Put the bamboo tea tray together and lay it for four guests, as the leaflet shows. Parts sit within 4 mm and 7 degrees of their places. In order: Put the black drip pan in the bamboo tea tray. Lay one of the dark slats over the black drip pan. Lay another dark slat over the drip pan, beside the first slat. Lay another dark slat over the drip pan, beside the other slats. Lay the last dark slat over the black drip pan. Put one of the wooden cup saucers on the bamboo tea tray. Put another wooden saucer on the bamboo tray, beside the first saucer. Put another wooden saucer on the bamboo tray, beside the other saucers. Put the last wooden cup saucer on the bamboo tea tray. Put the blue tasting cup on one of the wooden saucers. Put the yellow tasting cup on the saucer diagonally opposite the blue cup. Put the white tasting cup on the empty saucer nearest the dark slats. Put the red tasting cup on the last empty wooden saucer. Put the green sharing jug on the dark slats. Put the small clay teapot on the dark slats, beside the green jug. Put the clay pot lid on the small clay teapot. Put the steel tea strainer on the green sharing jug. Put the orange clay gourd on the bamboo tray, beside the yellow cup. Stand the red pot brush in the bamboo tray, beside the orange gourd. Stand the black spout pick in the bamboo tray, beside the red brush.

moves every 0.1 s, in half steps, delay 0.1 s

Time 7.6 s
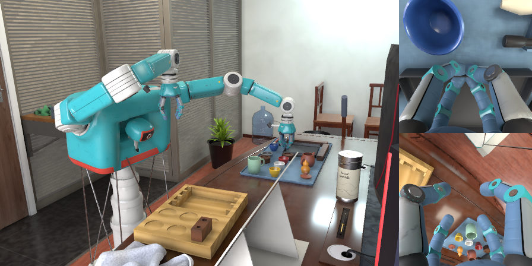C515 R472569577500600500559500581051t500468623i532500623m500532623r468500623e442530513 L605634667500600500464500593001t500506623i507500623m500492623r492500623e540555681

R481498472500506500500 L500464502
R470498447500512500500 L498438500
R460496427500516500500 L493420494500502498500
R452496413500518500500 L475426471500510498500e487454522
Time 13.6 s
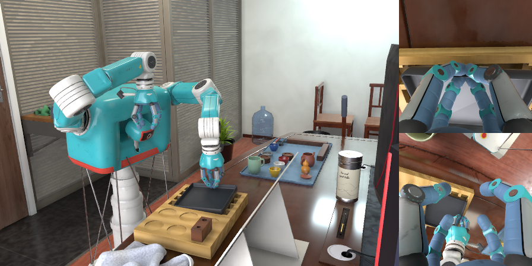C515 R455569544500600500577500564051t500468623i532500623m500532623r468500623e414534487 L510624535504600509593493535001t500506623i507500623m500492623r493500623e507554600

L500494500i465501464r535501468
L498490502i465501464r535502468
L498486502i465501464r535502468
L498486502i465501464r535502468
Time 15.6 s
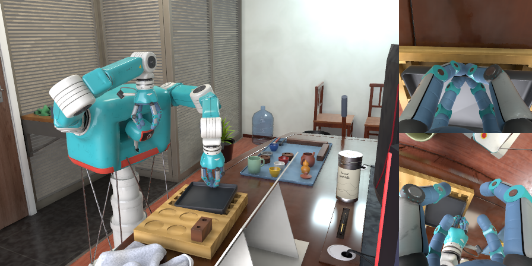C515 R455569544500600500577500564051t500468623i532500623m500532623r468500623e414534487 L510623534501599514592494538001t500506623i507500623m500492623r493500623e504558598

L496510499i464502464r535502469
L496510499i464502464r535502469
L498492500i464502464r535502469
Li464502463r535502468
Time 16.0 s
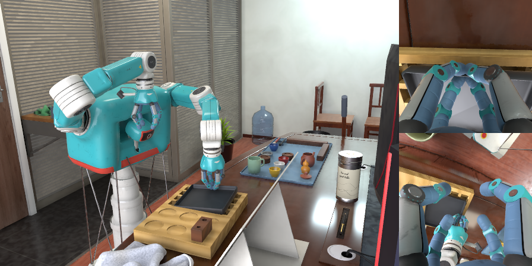C515 R455569544500600500577500564051t500468623i532500623m500532623r468500623e414534487 L510625534501599514592494538001t500507623i507500623m500492623r493500623e504559597

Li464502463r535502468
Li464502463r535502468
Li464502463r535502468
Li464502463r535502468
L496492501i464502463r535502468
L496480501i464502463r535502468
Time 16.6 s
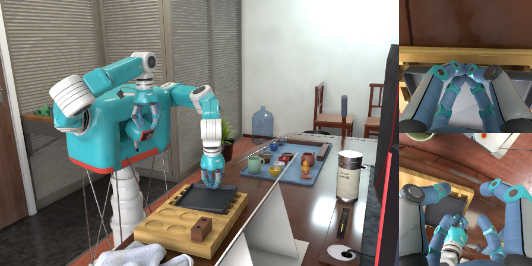C515 R455569544500600500577500564051t500468623i532500623m500532623r468500623e414534487 L510624534501599514592494538001t500506623i507500623m500492623r493500623e504558597

L494466509502502500500i464502463r535502468
L494456521502508500500i464502463r535502468
L490462539502514500500i464502463r535502468
L483476562500522500500i464502463r535502468
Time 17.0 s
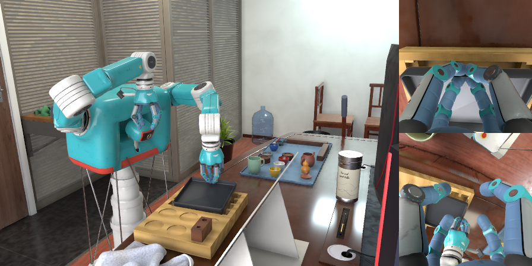C515 R455569544500600500577500564051t500468623i532500623m500532623r468500623e414534487 L509617537502599515594493534000t500506623i507500623m500492623r493500623e509551602

L480488578500528500500i464502463r535502468
L478494587500530502500i464502463r535502468
L473496593500534502500i464502463r535502468
L471496594500534500500i464502464r535503469
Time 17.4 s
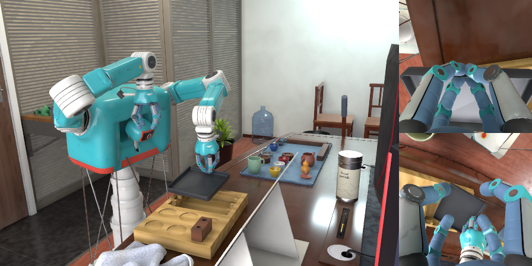C515 R455569544500600500577500564051t500468623i532500623m500532623r468500623e414534487 L505616554505599514599493513000t500506623i507500623m500492623r493500623e521543616

L471498594502534500500i464502464r534503469
L473500593502534502500i464502463r534503469
L474498589500534502500i464502463r534503469
L476498579500530500500i464502463r534503469
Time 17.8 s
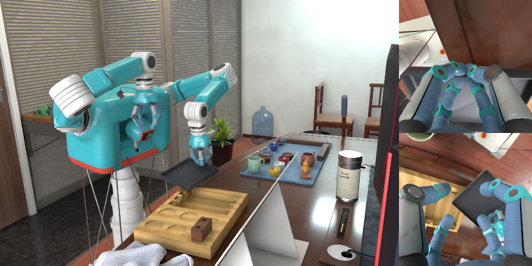C515 R455569544500600500577500564051t500468623i532500623m500532623r468500623e414534487 L500616572508599513599493490000t500506623i507500623m500492623r493500623e527539625

L479498563500524500500i464502463r534503469
L486498540502514500500i464502463r534503469
L491498523502508500500i464502463r534503469
Li464502463r534503469
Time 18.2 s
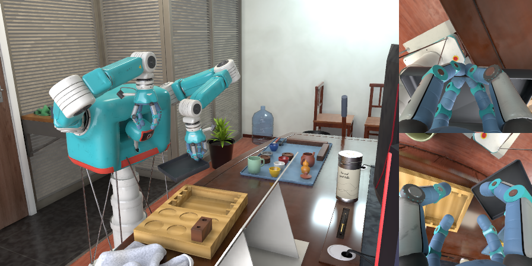C515 R455569544500600500577500564051t500468623i532500623m500532623r468500623e414534487 L496616586510599511596493472000t500506623i507500623m500492623r493500623e530536634

Li464502463r534503469
Li464502463r534503469
Li464502463r534503469
Li464502463r534503469 B500500499
Li464502463r534503469 B500500495
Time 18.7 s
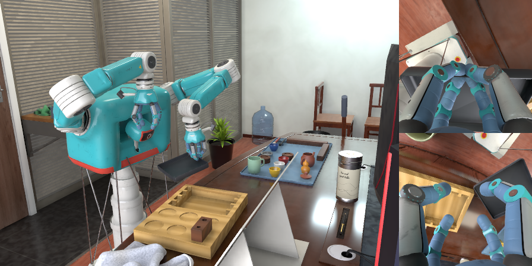C515 R455569544500600500577500564051t500468623i532500623m500532623r468500623e414534487 L496616587510599511596493471000t500506623i507500623m500492623r493500623e530536634

Li464502463r534503469 B499500488
Li464502463r534503469 B499500478
Li464502463r534503469 B498499470
Li464502463r534503469 B498498463
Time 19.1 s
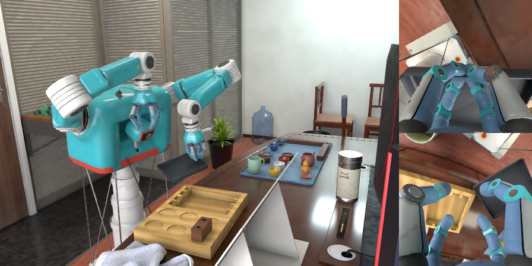C515 R452569543500600500579500562051t500468623i532500623m500532623r468500623e410534487 L495616585511599511595493468000t500506623i507500623m500492623r493500623e531536630

R498498500 L500496500498500502500i464502463r534503469 B498497457
Li464502463r534503469 B497496451
Li464502463r534503469 B496494444
L498496500i464502463r534503469 B496492437
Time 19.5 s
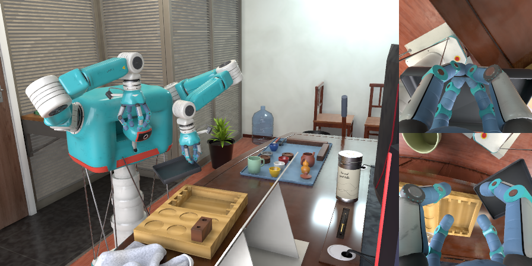C515 R441569540500600500587500550051t500468623i532500623m500532623r468500623e389534491 L490616575512599508589493455000t500506623i507500623m500492623r493500623e532536614

R498498500 Li464502463m500535467r534503469 B496490431
Li464502463r534503469 B497488426
L498498500i464502463r534503469 B497486420
Li464502463r534503469 B497484417
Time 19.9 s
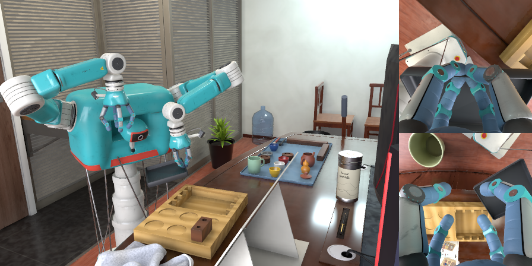C515 R426569538500600500595500532051t500468623i532500623m500532623r468500623e364534501 L480616564513599506579493439000t500506623i507500623m500492623r493500623e529536593

Li464502463r534503469 B498482412
R498498500 Li464502463r534503469 B499479412
Li464502462r534503469 B499476416
Li464502462r534503469 B498474420
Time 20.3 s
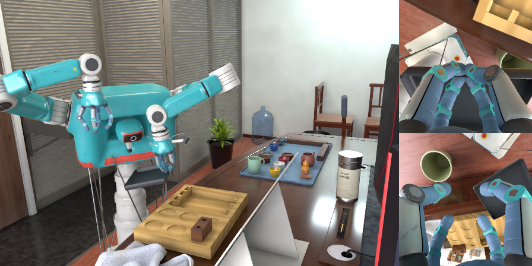C515 R406569539500600500600500507051t500468623i532500623m500532623r468500623e337534519 L465616550514599503561493421000t500506623i507500623m500492623r493500623e520536565

Li464503462r534503469 B497471422
Li464503462r534503469 B497468421
Li464503462r534503469 B498466421
Li464503462r534503469 B498463429
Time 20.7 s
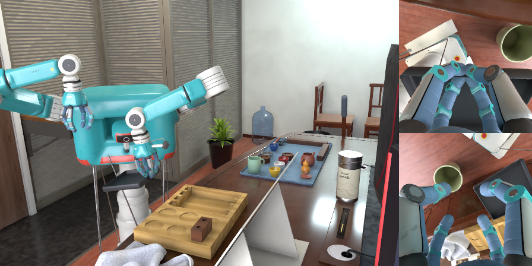C515 R388569545500600500598500483051t500468623i532500623m500532623r468500623e316534543 L448616541514599499539493408000t500506623i507500623m500492623r493500623e504536541

Li464503462r534503469 B498459442
Li464503462r534503469 B497456447
Li464503462r534503469 B496454446
Li464503462r534503469 B496452448
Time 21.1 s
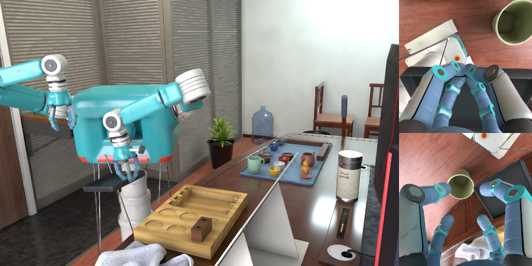C515 R376569551500600500593500464051t500468623i532500623m500532623r468500623e305534561 L434616535514599496521493402000t500506623i507500623m500492623r493500623e490536526

Li464503462r534503469 B496450450
Li464503462r534503469 B497448462
Li464503462r534503469 B497446474
Li464503462r534503469 B497444486
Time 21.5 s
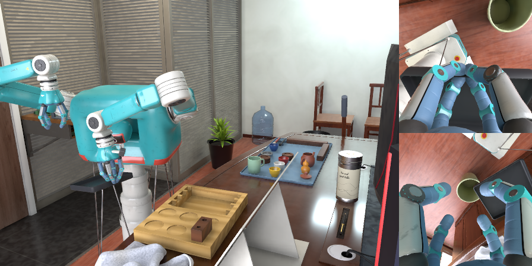C515 R366569557500600500586500449051t500468623i532500623m500532623r468500623e298534578 L420616532513599494504493400000t500506623i507500623m500492623r493500623e476536515

Li464503462r534503469 B496443490
Li464503462r534503469 B495442492
Li464503462r534503469
Li464503462r534503469 B490442496
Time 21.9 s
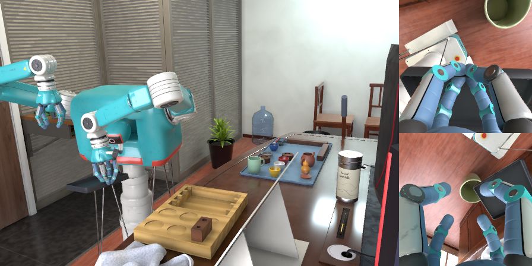C515 R365569558500600500585500447051t500468623i532500623m500532623r468500623e298534579 L419616532513599494502493400000t500506623i507500623m500492623r493500623e475536514

R500498500 Li464503462r534503469 B481442500
Li464503462r534503469 B469444488
Li464503462r534503469 B459446486
Li464503462r534503469 B451447490
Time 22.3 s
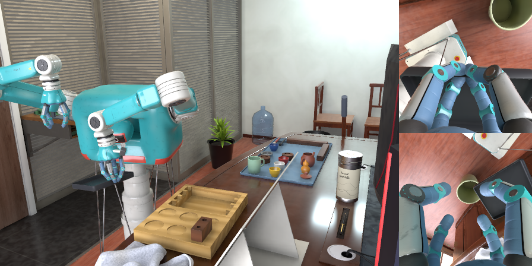C515 R370569563500600500587500451051t500468623i532500623m500532623r468500623e303534583 L425616540513599495507494400000t500506623i507500623m500492623r493500623e482536527

L502496502500500500500i464503462r534503469 B443448493
Li464503462r534503469 B437450495
Li464503462r534503469 B432452497
Li464503462r534503469 B428453498
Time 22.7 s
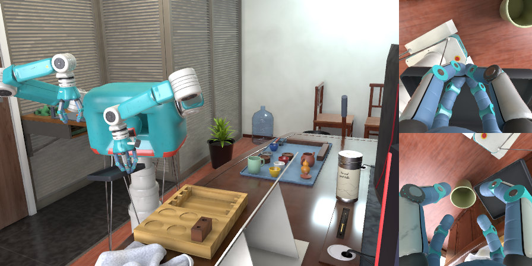C515 R378569584500600500590500455051t500468623i532500623m500532623r468500623e310534602 L434616564514599495512493401000t500506623i507500623m500492623r493500623e492536555

Li464503462r534503469 B426455498
R501496504 L502496502i464503462r534503469 B427458498
Li464503462r534503470 B430459498
Li464503462m500535468r534503470 B434461497
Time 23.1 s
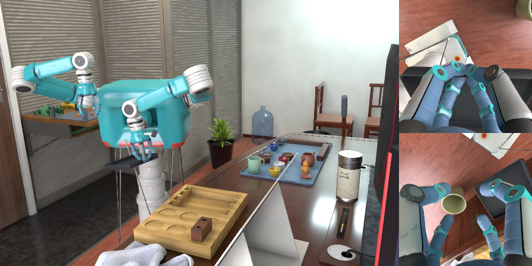C515 R387569611500600500592500461051t500468623i532500623m500532623r468500623e318534624 L444616594514599496518493402000t500506623i507500623m500492623r493500623e503536588

Li464503462r534503470 B440463496
Li464503462r534503470 B447465494
Li464503462r534503470 B455466491
Li464503462r534503470 B465467488
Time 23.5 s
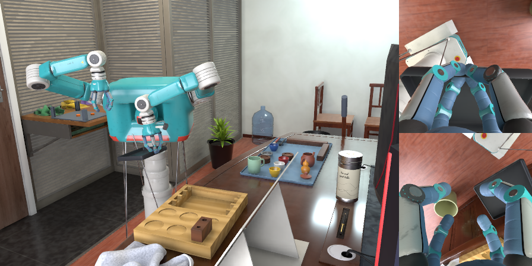C515 R392569632500600500594500465051t500468623i532500623m500532623r468500623e323534640 L451616617514599496523493403000t500506623i507500623m500492623r493500623e509536613

Li464503462r534503470 B475468485
Li464503462r534503470
Li464503462r534503470 B499469484
Li464503462r534503470 B513468501
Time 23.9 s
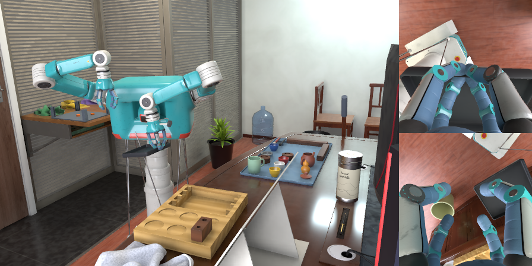C515 R392569640500600500593500463051t500468623i532500623m500532623r468500623e320534649 L450616624514599496520493402000t500506623i507500623m500492623r493500623e505536614

R499502494 Li464503462r534503470 B527469535
L507500495i464503462r534503470 B538471554
R503498496 Li464503462r534503470 B546474565
Li464503462r534503470 B553477570
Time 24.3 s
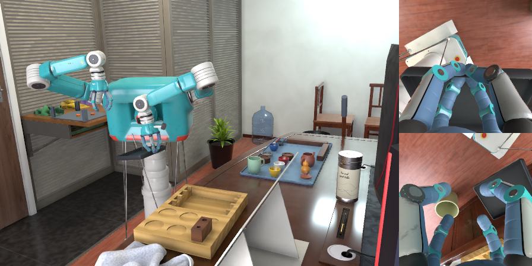C515 R391569624500600500594500466051t500468623i532500623m500532623r468500623e322534626 L449616609514599496523493403000t500506623i507500623m500492623r493500623e508536601

Li464503462r534503470 B557480573
L502498498i464503462r534503470 B558482575
R502498502 Li464503462r534503470 B556485572
Li464503462r534503470 B551488567
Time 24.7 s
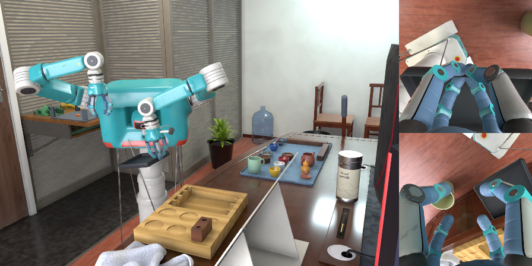C515 R399569593500600500598500478051t500468623i532500623m500532623r468500623e330534586 L458616587515599499536493407000t500506623i507500623m500492623r493500623e518536587

Li464503462r534503470 B544490560
Li464503462r534503470 B534492552
Li464503462r534503470 B521493543
Li464503462r534503470 B509494534
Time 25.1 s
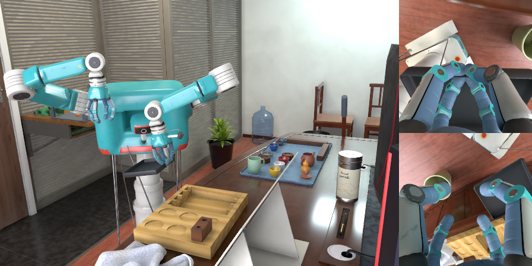C515 R407569573500600500599500488051t500468623i532500623m500532623r468500623e338534562 L466616572515599500544494411000t500506623i507500623m500492623r493500623e526536581

Li464503462r534504470
Li464503462r534504470
R496498501 Li464503462r534504470
Li464503462r534504470
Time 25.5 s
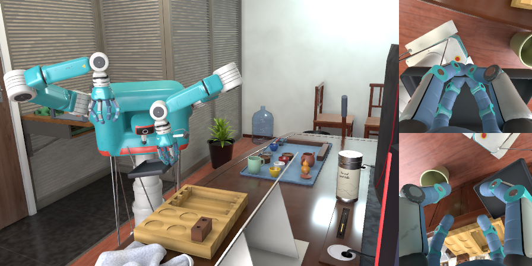C515 R410569571500600500600500493051t500468623i532500623m500532623r468500623e341534558 L470616573515599501549493413000t500506623i507500623m500492623r493500623e527536583

Li464503462r534504470
Li464503462r534504470
Li464503462r534504470
Li464503462r534504470
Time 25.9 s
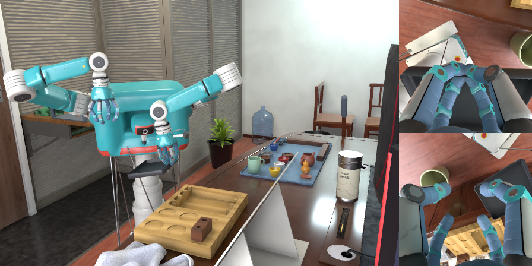C515 R410569571500600500600500493051t500468623i532500623m500532623r468500623e341534558 L470616573515599501549493413000t500506623i507500623m500492623r493500623e527536583

Li464503461r534504470
L500496500i464503461r534504470 B500500500
L504496491500508500500i464503461r534504470
L511498474500516500500i464503461r534504470
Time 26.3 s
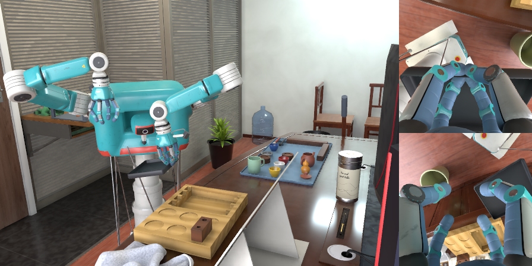C515 R410569570500600500600500493051t500468623i532500623m500532623r468500623e341534558 L470616573515599501548493412000t500506623i507500623m500492623r493500623e528536583

L522498453500530500500i464503461r534504470
L530498435502544502500i464503461r534504470
L535498417502554502500i464503461r534504470
L537498407500560500500i464503461r534504470
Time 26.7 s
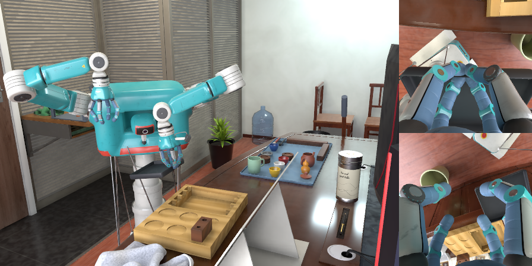C515 R410569571500600500600500493051t500468623i532500623m500532623r468500623e341534558 L475616561514599497523494403000t500506623i507500623m500492623r493500623e532540584

L535498405500562500500i464503461r534504470
L535496409502562500500i464503461r534504470
L535496409502562500500i464503461r534504470
L533498409500564500500i464503461r534504470
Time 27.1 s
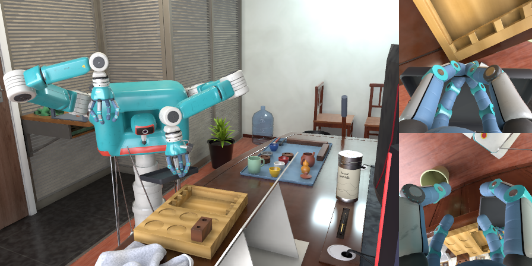C515 R410569571500600500600500493051t500468623i532500623m500532623r468500623e341534558 L483617540511599492478495403000t500506623i507500623m500492623r493500623e534545583

L532498411500564500500i464503461r534504470
L532498413502564500500i464503461r534504470
L530498414502564500500i464503461r534504470
L529498416500562500500i464503461r534504470
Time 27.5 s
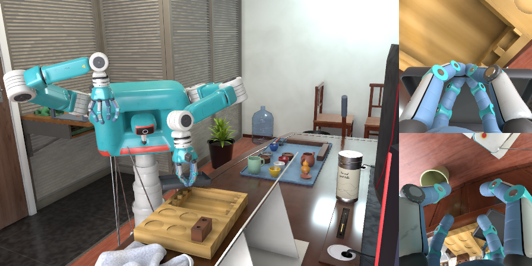C515 R410569571500600500600500493051t500468623i532500623m500532623r468500623e341534558 L490617519506599489436495423000t500506623i507500623m500492623r493500623e530552580

L526498424500558500500i464503461r534504470
L524498433500550498500i464503461r534504470
L517498455500536498500i464503461r534504470
L509498475500520500500i464503461r534504470
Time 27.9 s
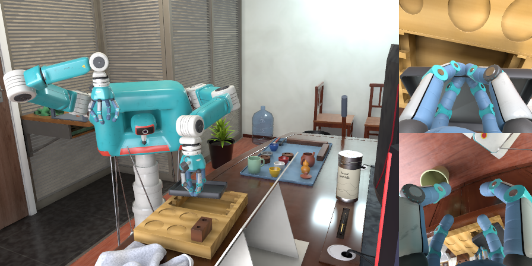C515 R410569571500600500600500493051t500468623i532500623m500532623r468500623e341534558 L495618503501599487411495454000t500506623i507500623m500492623r493500623e521558576

L504496491498510500500i464503461r534504470
Li464503461r534504470
Li464503461r534504470
Li464503461r534504470
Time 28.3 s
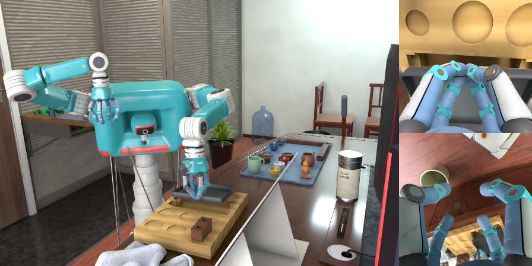C515 R410569571500600500600500493051t500468623i532500623m500532623r468500623e341534558 L496618501501599487408495461000t500506623i507500623m500492623r493500623e520558576

Li464503461r534504470
L498498500502504498500i464503461r534504470
L497502495504508499500i464503461r534504470
L496504497502506500500i464503461r534504470
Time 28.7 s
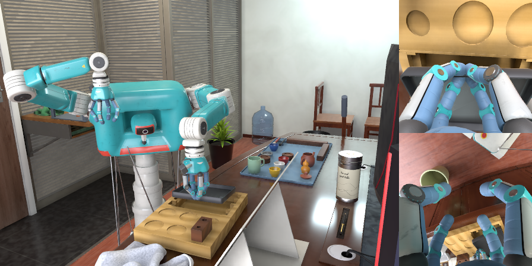C515 R410569571500600500600500493051t500468623i532500623m500532623r468500623e341534558 L496618500501599487407496462000t500506623i507500623m500492623r493500623e517559575

L498506500i464503461r534504470
L500506502500502500500i464503461r534504470
L500508502i464503461r534504470
L500508502i464503461r534504470
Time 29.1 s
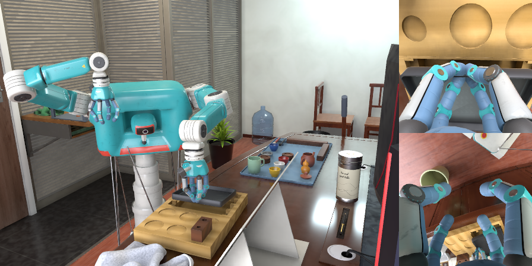C515 R410569571500600500600500493051t500468623i532500623m500532623r468500623e341534558 L496620500500599488407496465000t500506623i507500623m500492623r493500623e517561575

L500508502i464503461r534504470
L500506502i464503461r534504470
L500506502i464503461r534504470
L499508504i464503461r534504470
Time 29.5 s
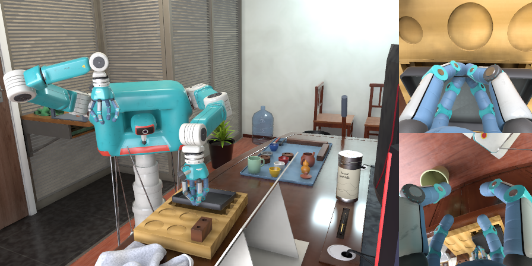C515 R410569571500600500600500493051t500468623i532500623m500532623r468500623e341534558 L496623500500599488407496465000t500506623i507500623m500492623r493500623e517562575

L501508504i464503461r534504470
L501506504i464503461r534504470
L501506504i464503461r534504470
L502506502i464503461r534504470
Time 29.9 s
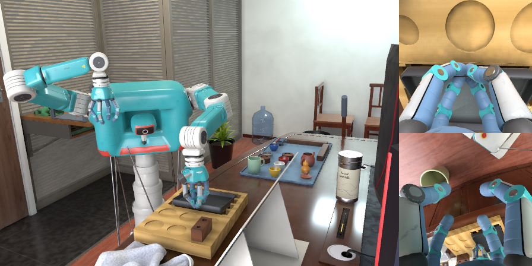C515 R410569571500600500600500493051t500468623i532500623m500532623r468500623e341534558 L496626500500599488407496465000t500506623i507500623m500492623r493500623e518563575

L500504502i464503461r534504470
Lt500476483i466502466m500532473r531502474
Lt500489493i481502487m500517490r516502490
L500496502t500501500i501500500m500499500r499500500
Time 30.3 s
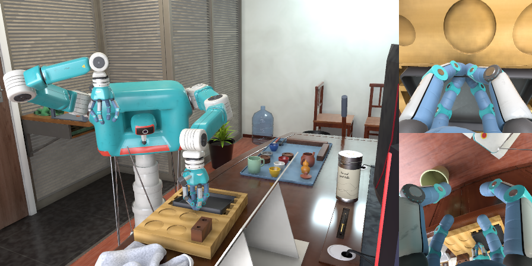C515 R410569571500600500600500493051t500468623i532500623m500532623r468500623e341534558 L496627500500599488407496465000t500506623i507500623m500492623r492500623e517564575

Lt500502500i502500500m500498500r498500500
Lt500503500i503500500m500497500r498500500
Lt500503499i503500499m500497499r497500499
Lt500510499i509500499m500491499r491500499
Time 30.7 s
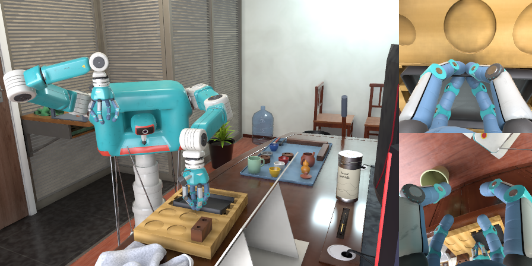C515 R410569571500600500600500493051t500468623i532500623m500532623r468500623e341534558 L496627500500599488407496465007t500509623i510500623m500489624r489500624e517564575

Lt500516500i514500500m500486499r486500499
Lt500512501i511500501m500489500r489500500
Lt500505501m500494501r494500501
Lm500499500
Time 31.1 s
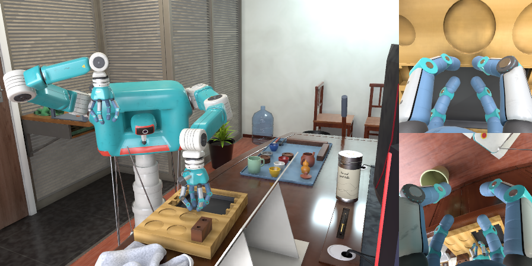C515 R410569571500600500600500493051t500468623i532500623m500532623r468500623e341534558 L496627500500599488407496465032t500523623i521500623m500478623r478500623e517564575

Lt500499500
Lm500501500r501500500
hold
hold
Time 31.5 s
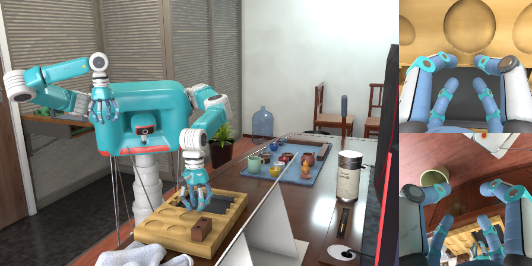C515 R410569571500600500600500493051t500468623i532500623m500532623r468500623e341534558 L496627500500599488407496465032t500522623i522500623m500478623r477500623e517564575

L502484502
L507472507500498500500t500504500i504500500m500496500r497500500
L524468523500492500500t500511500i512500500m500489500r489500500
L543474541500488500500i511500500m500489500
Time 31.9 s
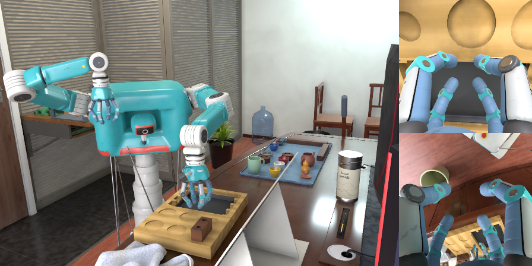C515 R410569571500600500600500493051t500468623i532500623m500532623r468500623e341534558 L498623502501599488407496462038t500526624i525500623m500475623r475500623e522561576

L562482557502484500500
L574490570502480500500e596466548
L578494577502478500500e595470556
L578494577502478500500
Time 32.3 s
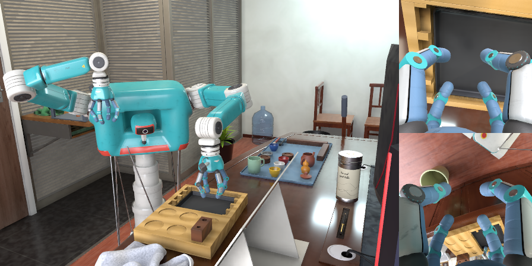C515 R410569571500600500600500493051t500468623i532500623m500532623r468500623e341534558 L513620516502599489414496449053t500533623i533500623m500467623r467500623e543554586

L578496577504478501500
L578496577504478501500
L578496577502478500500
L576494577502478502500
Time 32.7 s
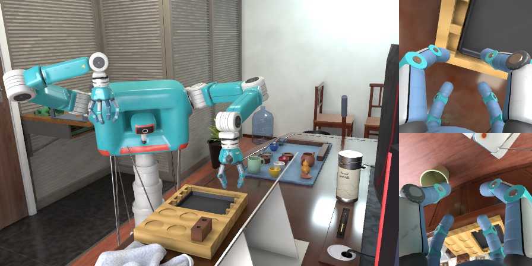C515 R410569571500600500600500493051t500468623i532500623m500532623r468500623e341534558 L531620533504600491424497436054t500533623i534500623m500466623r467500623e559550601

L578494577502478502500
L578494577502478500500
L578494577502478500500
L576494579502478500500
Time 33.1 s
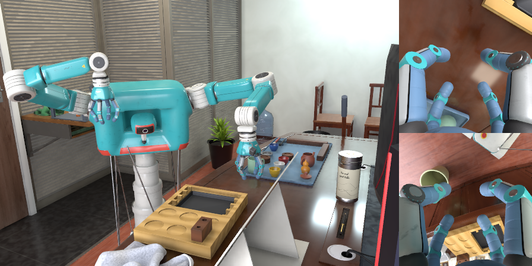C515 R410569571500600500600500493051t500468623i532500623m500532623r468500623e341534558 L548619550504600492436497424054t500533623i534500623m500466623r467500623e570548619

L576494579502478500500
L578496579502478500500
L578496577502476500500
L576494577502476502500
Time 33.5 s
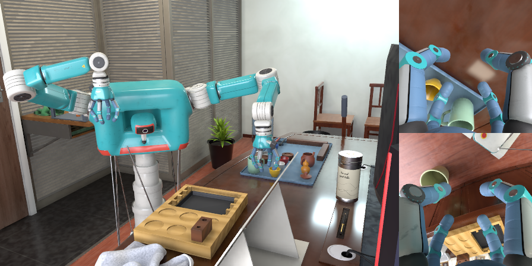C515 R410569571500600500600500493051t500468623i532500623m500532623r468500623e341534558 L565619567505600494450497413054t500533623i534500623m500466623r467500623e576546638

L576494579502478502500
L576494579502478500500
L576494579502478500500
L576496579502478502500
